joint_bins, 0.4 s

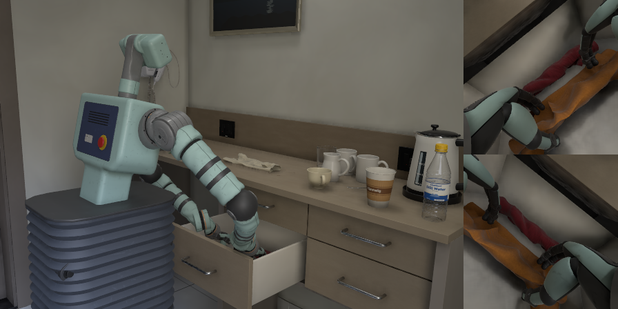R joints 29 51 -63 87 -5 -35 106, 455 -253 516, 9 17 -98, 100 -1 9, 47, tips 13 9 104, 18 69 105, 3 69 106. L joints 54 -3 -85 51 10 -63 125, 455 -114 516, 9 -17 -98, -100 0 -9, 47, tips 13 -9 105, 18 -68 106, 3 -69 105. Torso joints 163. Base. Camera -674 -1306 1259, 67 71 -20, 73 -69 2

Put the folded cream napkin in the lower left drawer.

130 132 124 133 129 124 133 151 128 128 128 128 128 128 128 128 128 128 132 130 138 130 121 127 149 128 128 128 128 128 128 128 128 128 128 128 128 128
